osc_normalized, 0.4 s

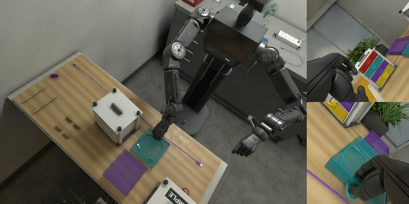R 677 15 39, 0 0 -100, 100 5 0, 9, tips 13 27 104, 18 49 105, 3 47 106, -11 47 102, -24 44 92. L 602 327 257, 51 -3 -86, -81 32 -49, 15, tips 14 -19 90, 14 -59 92, 6 -36 62, -8 -34 55, -18 -32 50. Base. Camera 1060 100 1010, -47 -22 -85, -61 78 14

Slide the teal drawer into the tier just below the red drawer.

[0.000, 0.000, 0.000, 0.000, 0.000, 0.000, 1.00, 0.029, 0.187, -0.105, -0.004, -0.116, -0.054, 0.005, -0.046, -0.029, 0.006, -0.038, -0.017, 0.000, 0.000, 0.000, 0.000, 0.000, 0.000, 0.000, 0.000, 0.000, 0.61, 0.000, 0.000, 0.000, 0.000, 0.000, 0.000, 0.000, 0.000, 0.000, 0.000, 0.000, 0.000, 0.000, 0.000, 0.000, 0.000, 0.000, 0.000]
